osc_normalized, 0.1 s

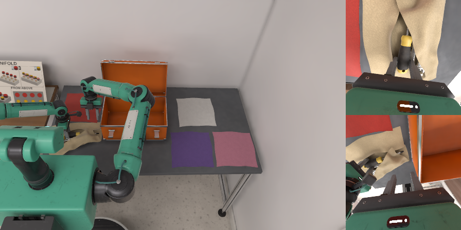R 600 -22 162, -33 1 -94, 0 -100 -1, 40. L 577 145 27, -13 -1 -99, -99 -10 13, 34. Base. Camera -331 -364 1329, 64 -8 -77, -3 -100 8

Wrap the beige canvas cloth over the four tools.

[0.000, 0.000, 0.000, 0.000, 0.000, 0.000, 0.27, 0.000, 0.000, 0.000, 0.000, 0.000, 0.000, 0.99, 0.000, 0.000, 0.000]
